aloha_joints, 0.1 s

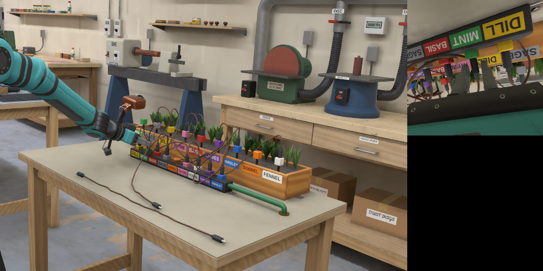R joints -13 13 108 -96 31 112, 908 85 73, 86 -33 -40, 35 94 0, 24. Camera -398 -1068 505, 81 55 -22, 57 -82 6
[-0.236, 0.226, 1.885, -1.676, 0.547, 1.956, 0.21]

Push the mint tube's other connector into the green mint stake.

[-0.239, 0.219, 1.890, -1.669, 0.550, 1.950, 0.21]
